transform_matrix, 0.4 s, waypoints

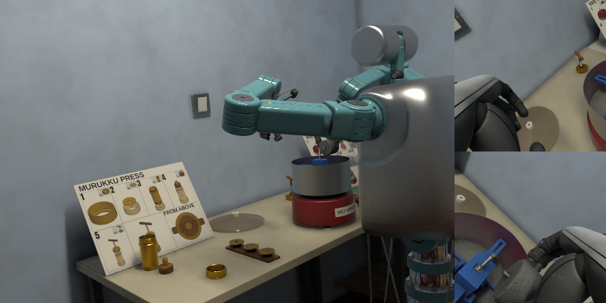R 424 -105 276, 0 -1 -100, 100 1 0, 52, tips 15 11 124, 24 78 125, 7 78 125. L 449 162 326, -7 -25 -97, -97 25 0, 25, tips 16 -19 106, 16 -75 108, 6 -43 74. Base. Camera -634 1283 528, 76 -64 -14, -65 -75 -10
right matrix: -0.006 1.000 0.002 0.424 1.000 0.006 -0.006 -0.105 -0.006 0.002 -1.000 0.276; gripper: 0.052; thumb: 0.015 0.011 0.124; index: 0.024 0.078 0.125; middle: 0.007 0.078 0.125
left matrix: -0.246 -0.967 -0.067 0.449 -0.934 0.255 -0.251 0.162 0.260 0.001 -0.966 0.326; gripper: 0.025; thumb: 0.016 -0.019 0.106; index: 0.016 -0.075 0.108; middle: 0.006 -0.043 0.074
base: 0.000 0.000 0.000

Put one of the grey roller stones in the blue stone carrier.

right matrix: 0.020 1.000 0.000 0.425 1.000 -0.020 -0.004 -0.104 -0.004 0.000 -1.000 0.226; gripper: 0.037; thumb: 0.016 0.032 0.121; index: 0.023 0.069 0.124; middle: 0.006 0.066 0.123
left matrix: -0.246 -0.967 -0.067 0.448 -0.934 0.255 -0.252 0.161 0.261 0.001 -0.965 0.326
